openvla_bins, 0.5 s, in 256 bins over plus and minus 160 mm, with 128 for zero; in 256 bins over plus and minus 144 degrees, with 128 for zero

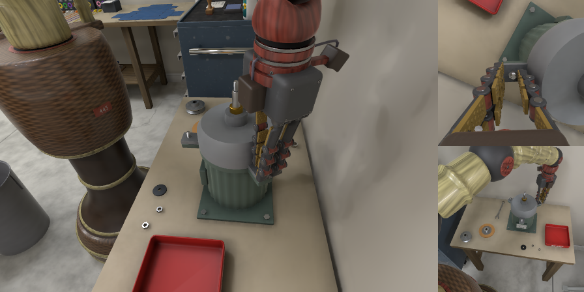R 76 27 395, 3 70 71, -42 -64 64, 20. Camera 1191, -6 -75 -66

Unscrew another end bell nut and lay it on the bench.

127 131 134 129 158 159 18
